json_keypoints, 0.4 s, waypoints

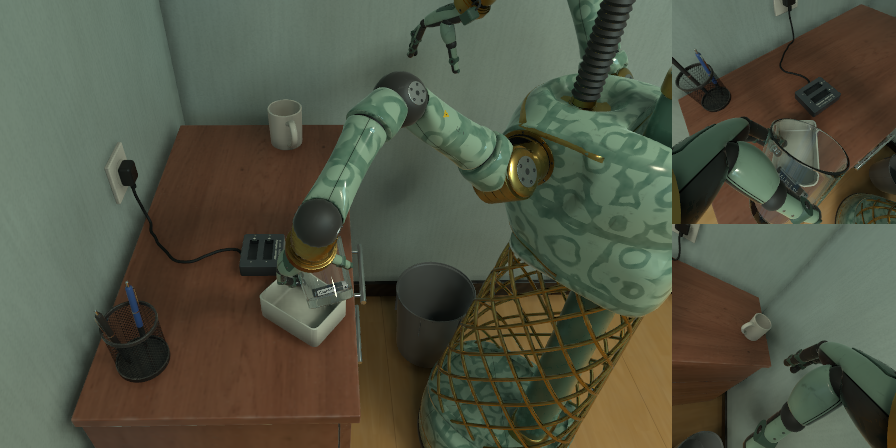R 326 41 289, 0 0 -100, 100 0 0, 81, tips 13 -10 103, 18 89 104, 3 90 105. L 198 467 138, -7 -61 -79, -71 -52 47, 71, tips 12 5 104, 17 -81 107, 4 -77 106. Camera -199 848 729, 51 -54 -67, -72 -70 1
{"right": {"points": [326.4, 41.0, 409.3, 275.8, 40.7, 289.5, 376.4, 40.9, 289.2], "thumb": [12.6, -10.3, 103.3], "index": [17.8, 89.0, 104.3], "middle": [3.4, 89.6, 105.3]}, "left": {"points": [206.9, 540.5, 232.5, 165.8, 443.4, 159.3, 230.7, 491.1, 116.4], "thumb": [12.3, 4.8, 104.4], "index": [17.2, -81.1, 106.6], "middle": [3.7, -76.9, 105.8]}}

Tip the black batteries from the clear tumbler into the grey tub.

{"right": {"points": [326.5, 41.0, 409.1, 276.0, 40.8, 289.2, 376.6, 40.9, 289.1]}, "left": {"points": [179.1, 570.6, 233.3, 130.1, 483.4, 156.8, 178.0, 526.1, 115.6], "thumb": [16.2, -34.2, 103.2], "index": [16.7, -63.3, 108.5], "middle": [4.0, -67.0, 104.8]}}
